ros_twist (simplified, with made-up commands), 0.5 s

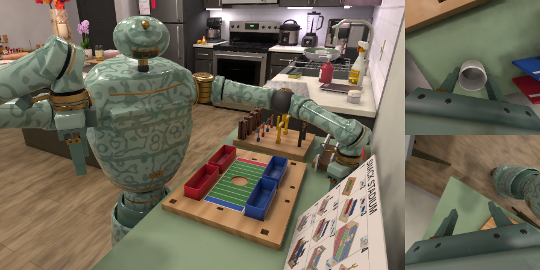R 429 -272 272, 1 0 -100, -97 26 -1, 71. L 638 407 32, 0 0 -100, 0 100 0, 57. Base. Camera 1009 -336 566, -77 49 -41, 54 84 0

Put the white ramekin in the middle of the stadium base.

right_twist: {linear: {x: 0.000, y: 0.000, z: 0.000}, angular: {x: 0.00, y: 0.00, z: 0.00}}
right_gripper: {position: 0.071}
left_twist: {linear: {x: -0.035, y: -0.070, z: 0.093}, angular: {x: 0.00, y: 0.00, z: 0.00}}
left_gripper: {position: 0.055}
cmd_vel: {linear: {x: 0.000, y: 0.000}, angular: {z: 0.000}}
